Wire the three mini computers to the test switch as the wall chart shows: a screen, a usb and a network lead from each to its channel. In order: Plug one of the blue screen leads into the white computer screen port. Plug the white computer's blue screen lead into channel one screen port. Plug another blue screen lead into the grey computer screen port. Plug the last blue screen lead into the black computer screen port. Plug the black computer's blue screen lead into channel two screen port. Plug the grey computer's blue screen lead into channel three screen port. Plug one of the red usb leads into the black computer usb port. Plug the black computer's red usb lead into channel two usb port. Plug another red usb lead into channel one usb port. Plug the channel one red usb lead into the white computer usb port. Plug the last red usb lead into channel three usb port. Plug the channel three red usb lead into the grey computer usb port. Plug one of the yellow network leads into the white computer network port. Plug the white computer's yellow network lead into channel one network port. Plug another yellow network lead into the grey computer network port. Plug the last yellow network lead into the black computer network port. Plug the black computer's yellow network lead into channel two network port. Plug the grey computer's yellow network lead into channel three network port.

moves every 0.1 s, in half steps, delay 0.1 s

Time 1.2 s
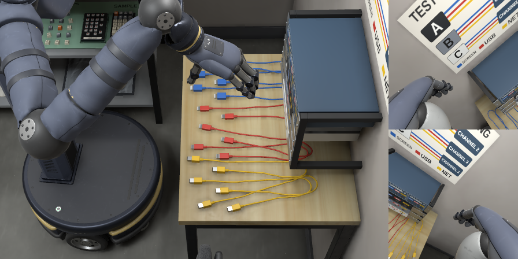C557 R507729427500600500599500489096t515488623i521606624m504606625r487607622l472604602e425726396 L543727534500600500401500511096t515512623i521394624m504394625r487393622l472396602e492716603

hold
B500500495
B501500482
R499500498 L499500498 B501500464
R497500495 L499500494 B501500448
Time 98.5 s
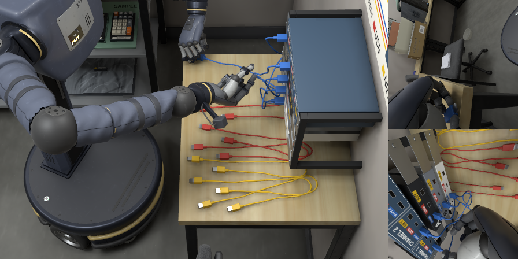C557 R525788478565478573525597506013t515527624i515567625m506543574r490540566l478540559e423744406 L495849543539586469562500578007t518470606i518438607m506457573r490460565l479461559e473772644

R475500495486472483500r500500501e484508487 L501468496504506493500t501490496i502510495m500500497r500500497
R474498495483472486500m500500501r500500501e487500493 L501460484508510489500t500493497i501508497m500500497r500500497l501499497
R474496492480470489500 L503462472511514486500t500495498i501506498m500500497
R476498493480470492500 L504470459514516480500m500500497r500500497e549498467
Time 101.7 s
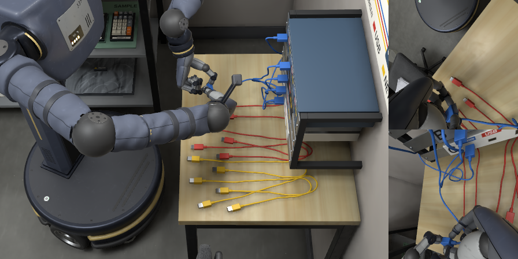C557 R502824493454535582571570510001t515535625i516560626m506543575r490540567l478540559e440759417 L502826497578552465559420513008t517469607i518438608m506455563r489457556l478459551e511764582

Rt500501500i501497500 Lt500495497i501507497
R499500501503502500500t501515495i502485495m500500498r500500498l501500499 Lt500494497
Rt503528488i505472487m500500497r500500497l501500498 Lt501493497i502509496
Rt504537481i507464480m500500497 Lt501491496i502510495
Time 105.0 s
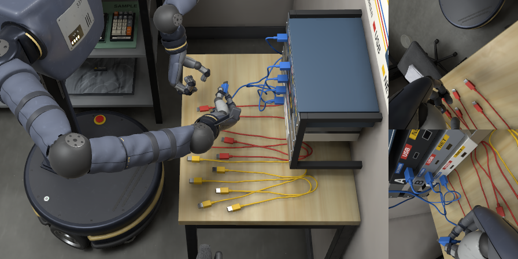C557 R512813482498504600564577498000t515538624i516557626m506545563r490543556l478541551e427763405 L498823494576559475564432536015t518474606i517432607m506456574r490459566l479460559e511767581

R517476477518532510500 L521516470480472517500
R515476476516532513500 L521516470480472517500e499524496
R517474477517530514500 L520516469482474519500
R517476477519528515500 L520516469482474519500
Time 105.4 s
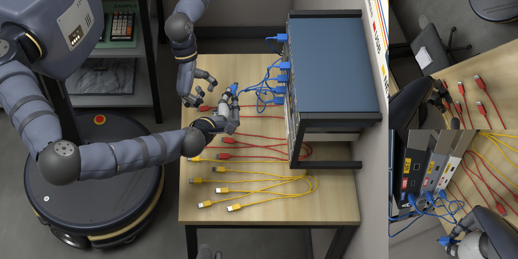C557 R517806477524490596555583495000t515538624i516557626m507545563r490543556l478541551e422762402 L502828486572568483562450560015t517474606i517432607m506457575r490460566l478461560e511773580

R517474477517528517500 L522516469482472519500
R517474480516528518500 L522516469480472517500
R517474480514528520500 L521516470480474517500
R518474479513526521500 L521516470482474519500
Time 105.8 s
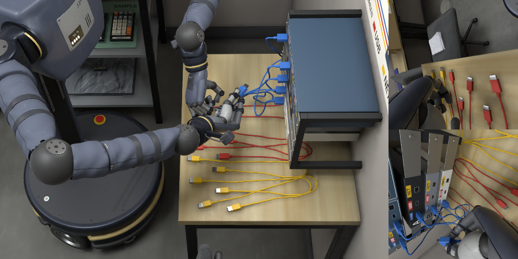C557 R521801472543484589544590495000t515538624i516557626m507545563r490543556l478541551e420757401 L506831481566574487555465576015t517474606i517432607m506457575r490460566l478461560e511780579

R518472479514526523500 L521516470482472519500
R518472479514526523500 L521516467480472517500
R517472480514526523500 L522516469482472516500
R518472481514526523500 L521516470483472517500
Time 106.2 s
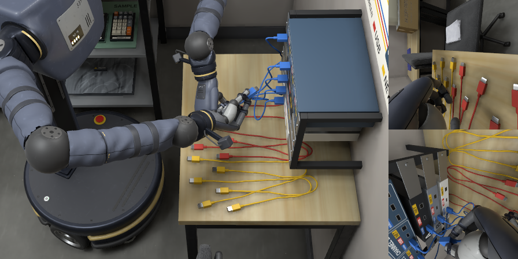C557 R526795466564484575525597499000t515538624i516557626m507545563r490543556l478541551e420746404 L511835473557582489539485591015t517474606i517432607m506457575r490460566l478461560e509787577

R518472481514526523500 L520516472483474517500
R521474481514528523500 L517512477483480514500
R525476483514528523500 L511510483487486510500
R535482490514528520500 L506504491493492504500
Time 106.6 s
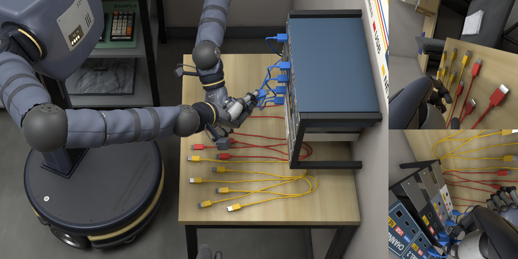C557 R531789462580489558509599506000t515538624i516557626m507545563r490543556l478541551e423734411 L515838468549587489525499597015t517474606i517432607m506457575r490460566l478461560e508792575

R541486495513528518500
R537494500511524514500
R530496501509518508500
R517500500504510504500 L500500500
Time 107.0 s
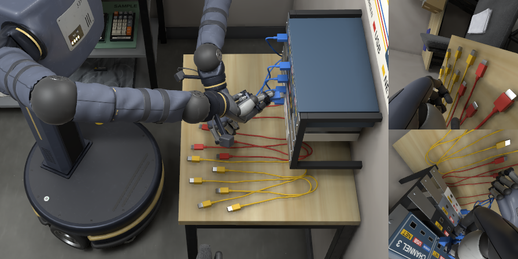C557 R539788461590493544501599513000t515538624i516557626m507545563r490543556l478541551e429727419 L515839468549586488523500597015t517474606i517432607m506457575r490460566l478461560e508793575

hold
hold
hold
R504498501497500503500
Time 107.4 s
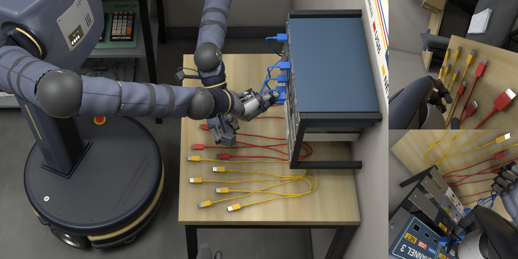C557 R540788460591494541500599514000t515538624i516557626m507545563r490543556l478541551e429727420 L515839467549586488524500597015t517474606i517432607m506457575r490460566l478461560e508793575

R510498501494500506500
R513498501
R513498501
R513500498
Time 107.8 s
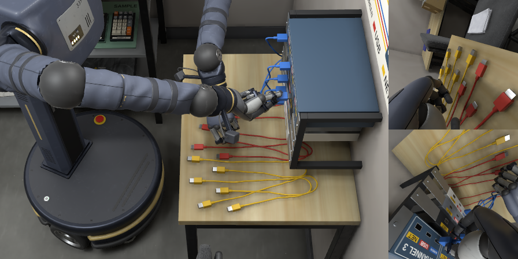C557 R542788461591497541498599512000t515538624i516557626m507545563r490543556l478541551e432725424 L515839468549586488524500597015t517474606i517432607m506457575r490460566l478461560e508793575

R510500496e509500511
hold
R507498499
hold
